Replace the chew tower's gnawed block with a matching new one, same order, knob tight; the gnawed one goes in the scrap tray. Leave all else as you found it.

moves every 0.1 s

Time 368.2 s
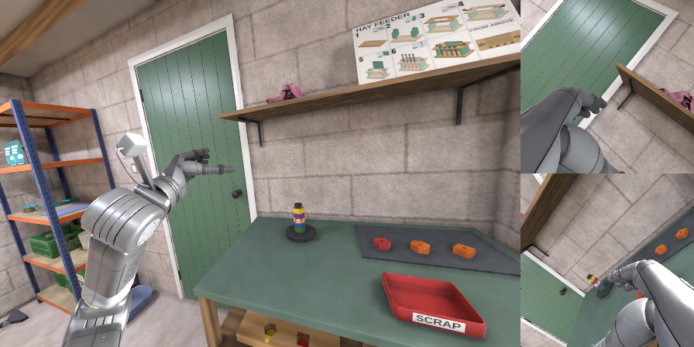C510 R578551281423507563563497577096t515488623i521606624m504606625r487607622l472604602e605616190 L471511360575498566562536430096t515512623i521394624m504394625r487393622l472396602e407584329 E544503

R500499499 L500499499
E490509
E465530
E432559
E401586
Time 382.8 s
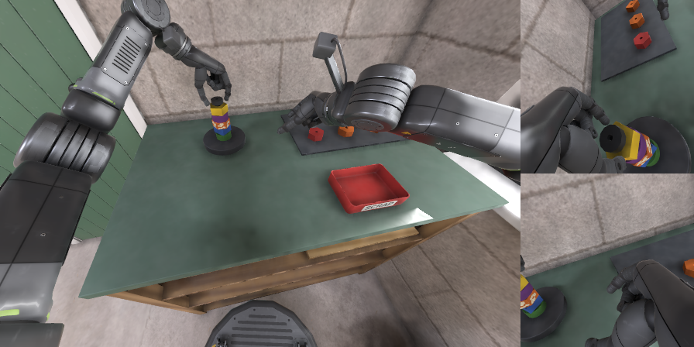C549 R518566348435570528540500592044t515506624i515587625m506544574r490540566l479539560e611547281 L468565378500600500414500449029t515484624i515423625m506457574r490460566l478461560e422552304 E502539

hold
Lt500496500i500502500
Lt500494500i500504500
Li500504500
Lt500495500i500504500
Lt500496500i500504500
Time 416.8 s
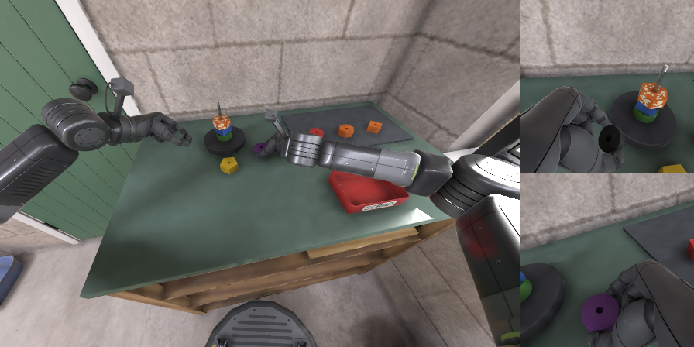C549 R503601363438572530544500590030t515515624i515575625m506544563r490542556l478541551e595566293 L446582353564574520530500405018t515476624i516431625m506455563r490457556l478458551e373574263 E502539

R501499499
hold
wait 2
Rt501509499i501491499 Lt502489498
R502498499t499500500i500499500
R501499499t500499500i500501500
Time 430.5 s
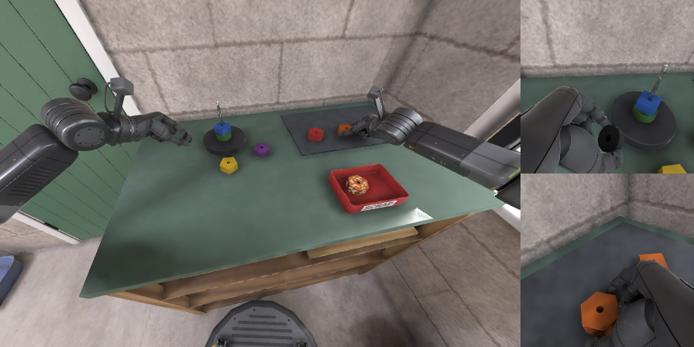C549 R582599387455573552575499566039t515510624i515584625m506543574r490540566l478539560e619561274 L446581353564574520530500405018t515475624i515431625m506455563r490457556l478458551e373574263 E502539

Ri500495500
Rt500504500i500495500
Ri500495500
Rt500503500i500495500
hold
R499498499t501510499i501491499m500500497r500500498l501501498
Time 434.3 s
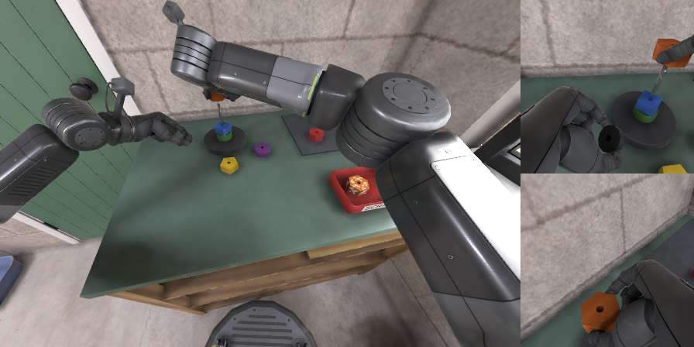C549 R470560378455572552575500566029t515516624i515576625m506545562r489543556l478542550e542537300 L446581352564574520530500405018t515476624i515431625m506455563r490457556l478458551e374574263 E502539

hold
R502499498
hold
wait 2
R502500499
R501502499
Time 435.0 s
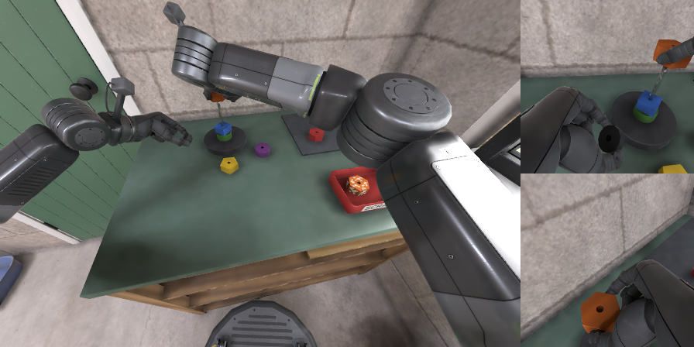C549 R470560377455572552575500566029t515516624i515576625m506545562r489543556l478542550e543537300 L446582353564574520530500405018t515476624i515431625m506455563r490457556l478458551e374574263 E502539

R501503499
R501502498
R501501498
R501501499
R501502499
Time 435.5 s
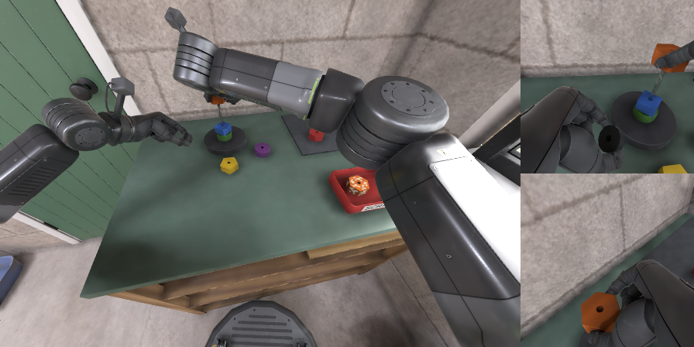C549 R470562377455572552575500566029t515516624i515576625m506545562r489543556l478542550e543538300 L446581352564574520530500405018t515476624i515431625m506455563r490457556l478458551e374574263 E502539

R501502499499500500500
R502503499
R501503499
R501504499
R501504499
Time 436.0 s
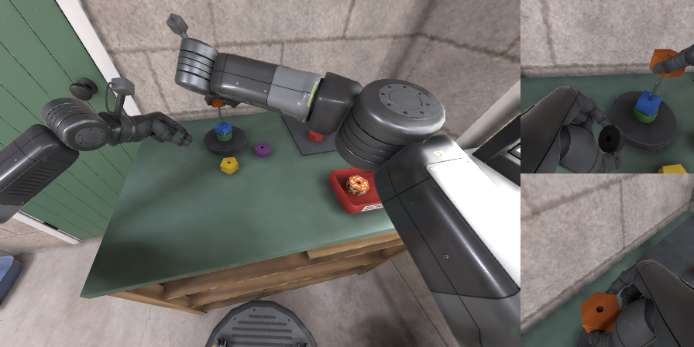C549 R470565377455573551575501566029t515516624i515576625m506545562r489543556l478542550e543539300 L446582353564574520530500405018t515476624i515431625m506455563r490457556l478458551e374574263 E502539

R502504499
R502504499
R501503499
hold
hold
hold
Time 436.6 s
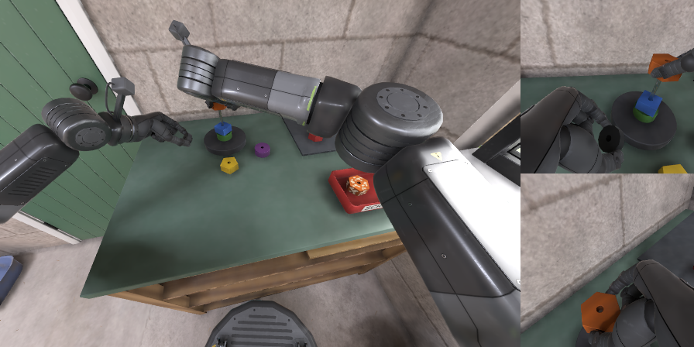C549 R470567377455573551575501566029t515516624i515576625m506545562r489543556l478542550e543540301 L446582353564574520530500405018t515476624i515431625m506455563r490457556l478458551e374574263 E502539

R501505499
R501513499
R502521499
R502525499
R501526499
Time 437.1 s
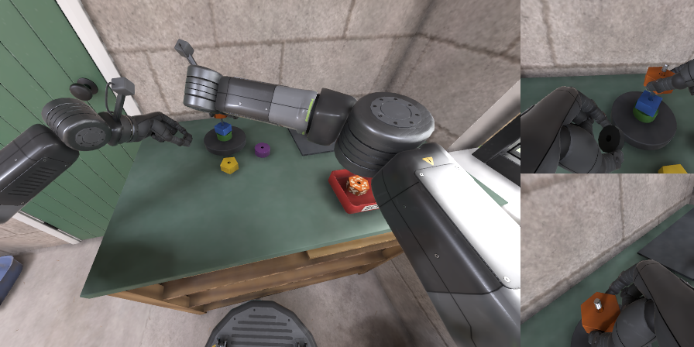C549 R470575377455573551575500566029t515516624i515575625m506545562r489543556l478542550e544544302 L446582353564574520530500405018t515476624i515431625m506455563r490457556l478458551e374574263 E502539

R501523499
R501517498
R501511498
R501504499
R501500499
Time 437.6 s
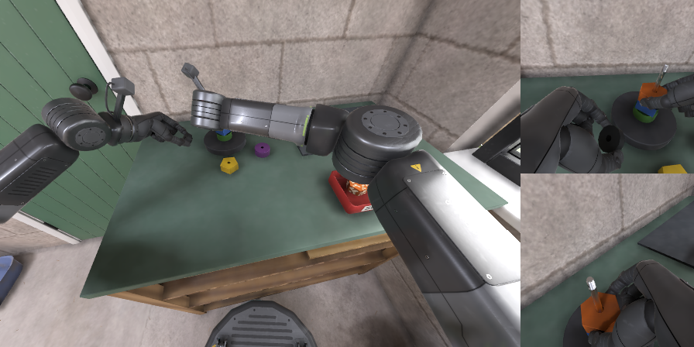C549 R470583377455573551575500566029t515516624i515575625m506545562r489543556l478542550e544549302 L446581353564574520530500405018t515476624i515431625m506455563r490457556l478458551e374574263 E502539

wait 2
R501499499t500509499i501491499
Rt499500500i499500500
Rt500499500i500501500
R502499498t500499500i500502500
R505495494t500498500i500502500
R511489488t500498500i500502500
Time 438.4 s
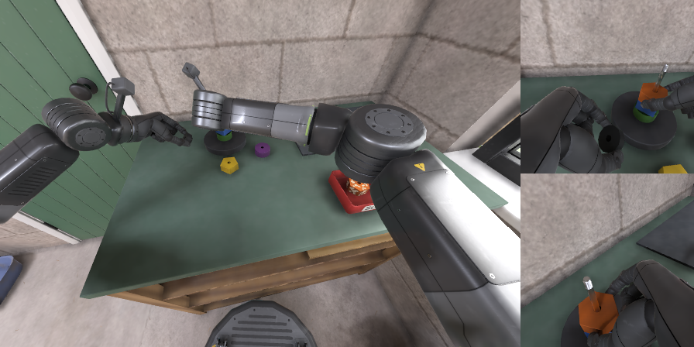C549 R471583376455573551575501566033t515513625i515578625m506545562r489543556l478542550e545548302 L446582352564574520530500405018t515476624i515431625m506455563r490457556l478458551e374574263 E502539

R519482480t500493500i500508500m500499504r500499504l501498503
R527480474500499500500t500494500m500499506l500499503
R535488474500494500500m500501507r500498507l501498505
R541501478500488500500t500499500m500500506l500499503
R547512483499484499500m500500505r500500503l501498503
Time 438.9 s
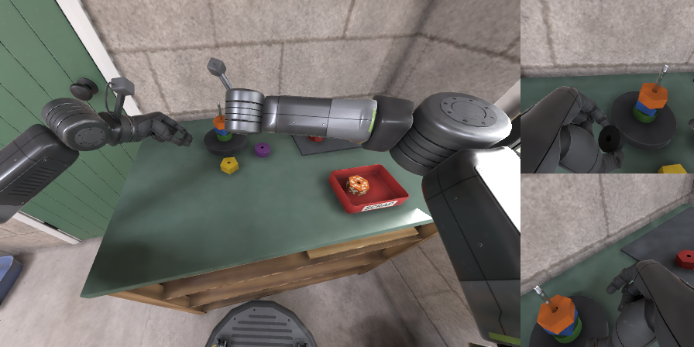C549 R488578364449573546567500574043t515507625i515586625m506544571r490540563l478540556e567544302 L446581353564574520530500405018t515476624i515431625m506455563r490457556l478458551e374574263 E502539

R549517485499482499500m500499504r500500502l501499503
R546518486499482499500r500500502
R540515488500484499500
R530512491500488499500r500500502l500500501
R520508493500492499500
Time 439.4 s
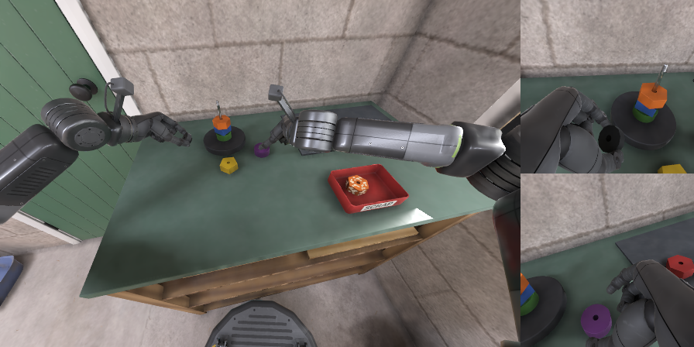C549 R508587357440574530545499589042t515507625i515586625m506543574r490540566l479539559e597550292 L446581353564574520530500405018t515476624i515431625m506455563r490457556l478458551e373574263 E502539

R510503496
Rl500501501
hold
hold
hold
R499504503499500501500t500501500
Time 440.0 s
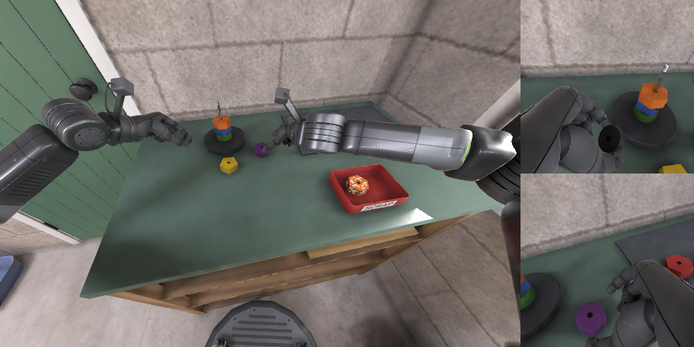C549 R509588357440574529543499590042t515507625i515586625m506543574r490540566l478539560e600550290 L446582353564574520530500405018t515476624i515431625m506455563r490457556l478458551e373574263 E502539

R497510507t501504500i501495500r500500499l501500499
R495516509t500501500i501500500l501500500
R494518510i500501500
R492518508
R492516505t500499500
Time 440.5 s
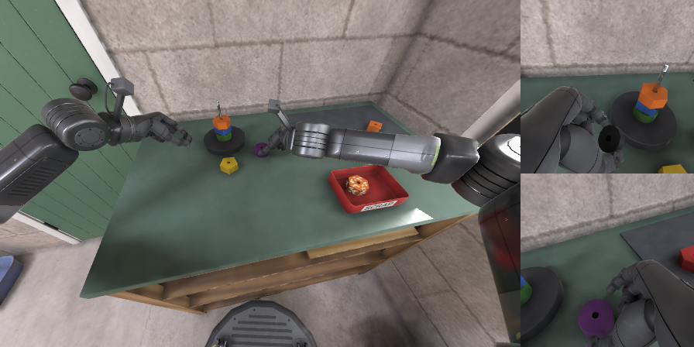C549 R505597362439574528543501590041t515509625i515586625m506543574r490540566l479539560e596555293 L446582353564574520530500405018t515476624i515431625m506455563r490457556l478458551e373574263 E502539

R493515503
R495511501
R498506500
hold
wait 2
R501498499t500504500i500495500
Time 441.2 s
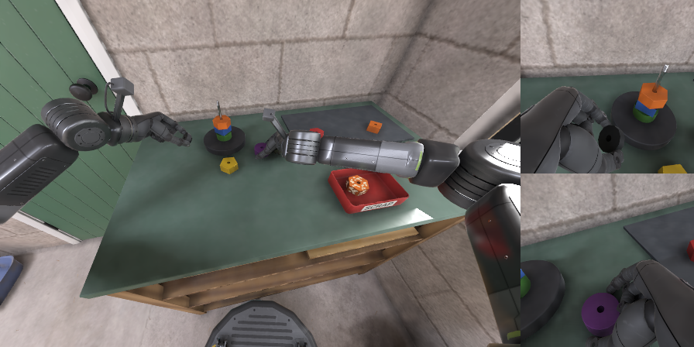C549 R503601363439574528543500590041t515508625i515586625m506543574r490540566l479539560e594559294 L446581353564574520530500405018t515476624i515431625m506455563r490457556l478458551e373574263 E502539

hold
Ri500495500
Rt500503500i500495500
Rt500503500i500495500
Rt500503500i500495500
Rt500504500i500495500
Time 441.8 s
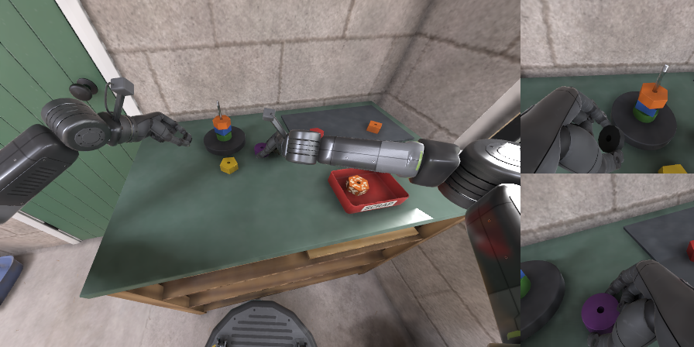C549 R503601363439574529543500590032t515513625i515577626m506543574r490540566l479539560e594559294 L446582353564574520530500405018t515476624i515431625m506455563r490457556l478458551e373574263 E502539

R501498499t500503500
R501491499t501510499i501490499m500500498r500500498l500500498
R500482500t502517498i502484497m500500497r500500497
R498471500t502518497i502484496m500500497l501500497
R496462501t501520497i502481496m500500497r500500497
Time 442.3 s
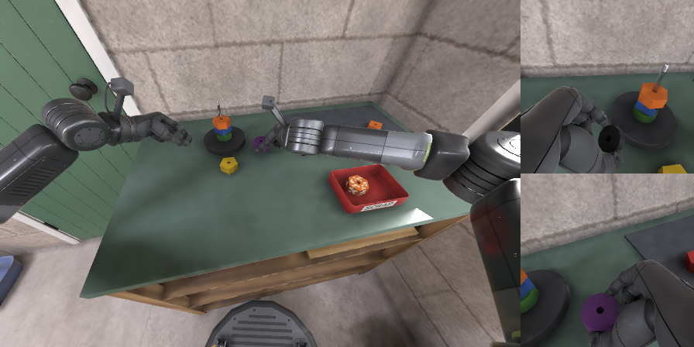C549 R503592363439574529543500590029t515515625i515575625m506543571r490540563l479539557e593555294 L446581353564574520530500405018t515476624i515431625m506455563r490457556l478458551e373574263 E502539

R493453503m500500497r500500497l501500498
R489449504m500500497l500500498
R486448505m500500497r500500497l500500498
R484450506500501500500
R479455508t502519497m500500497r500501497l500501498e473475505
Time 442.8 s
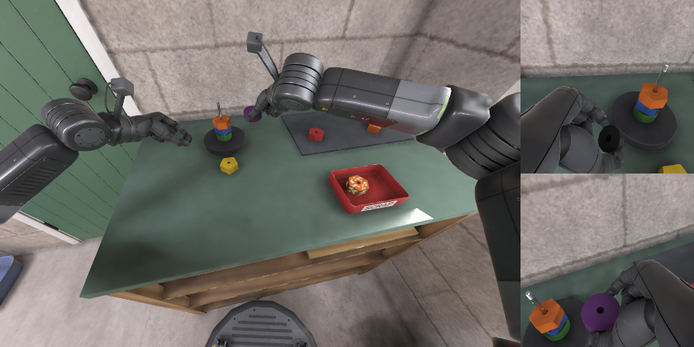C549 R495567367440574529544501590029t514515625i515575625m506543567r490540559l479540554e586542296 L446582353564574520530500405018t515476624i515431625m506455563r490457556l478458551e373574263 E502539

R472459512e465476506
R464472515
R459486517m500501498r500501498l500501498
R459496517
R464502515
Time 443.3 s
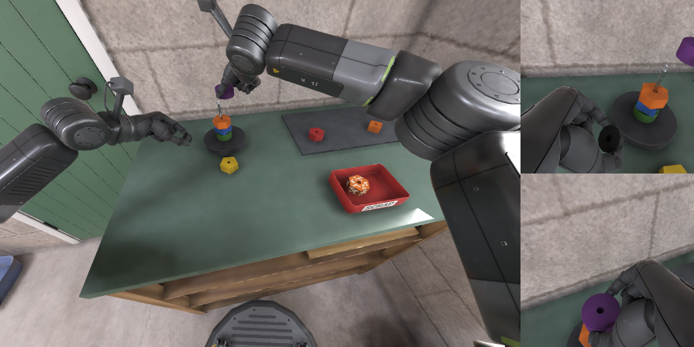C549 R475557375440575528544501590029t515515625i515575625m506544563r490542556l478541551e564534300 L446581352564574520530500405018t515476624i515431625m506455563r490457556l478458551e374573263 E502539

R477507510m500501499r500502499
R489509505
R497506501
hold
hold
hold
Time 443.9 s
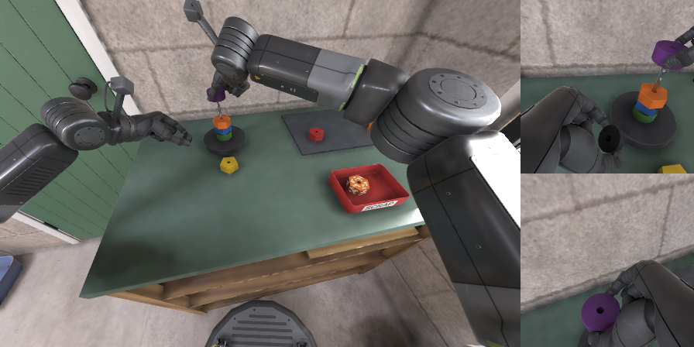C549 R470560378440574529544500590030t515515625i515575625m506545562r490543556l478541551e556536301 L446581352564574520530500405018t515476624i515431625m506455563r490457556l478458551e374573263 E502539

hold
R502500500
R502502500
R502502499
R501501498
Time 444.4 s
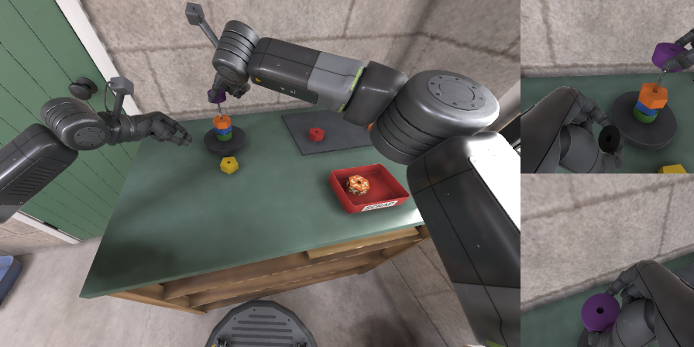C549 R470561378440574529544500590030t515515625i515575625m506545562r490543556l478541551e556537301 L446581352564574520530500405018t515476624i515431625m506455563r490457556l478458551e374573263 E502539

R501501499
R501501499
R501501499
R501502499
R501503499
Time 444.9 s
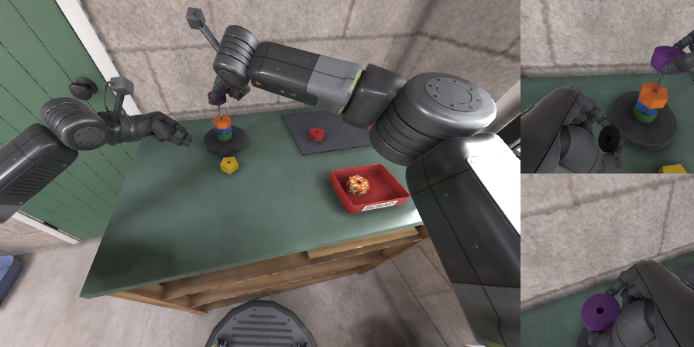C549 R470563378440574529544501590030t515515625i515575625m506545562r490543556l478541551e556538301 L446581352564574520530500405018t515476624i515431625m506455563r490457556l478458551e374573263 E502539

R501503499
R501503499
R501504499
R501504499
R501504499
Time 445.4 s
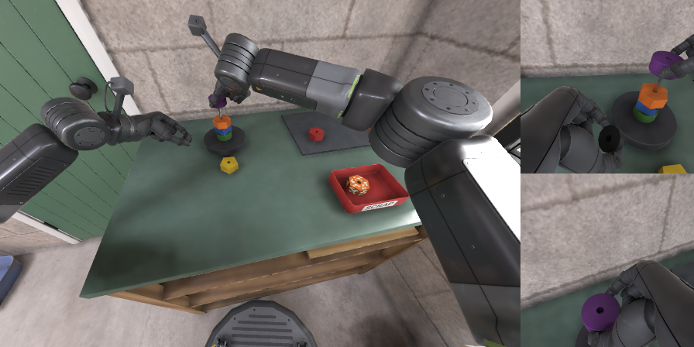C549 R470565378440574529544500590030t515515625i515575625m506545562r490543556l478541551e556539301 L446581352564574520530500405018t515476624i515431625m506455563r490457556l478458551e374574263 E502539

hold
R501498499
hold
hold
hold
hold
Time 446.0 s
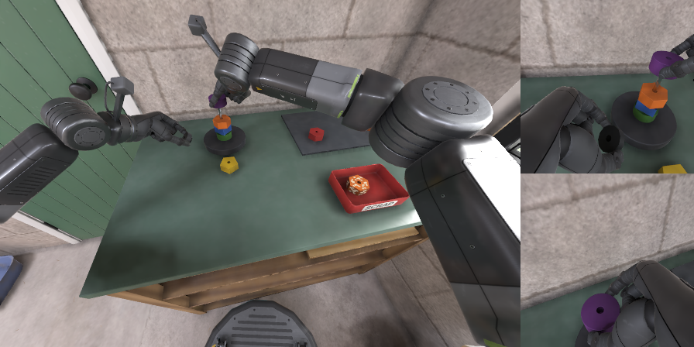C549 R470565378440574529544501590030t515515625i515575625m506545562r490543556l478541551e556539301 L446581352564574520530500405018t515476624i515431625m506455563r490457556l478458551e374574263 E502539

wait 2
R501498498
hold
R501499498
R501500498
R501502499
R501502499
R501502499
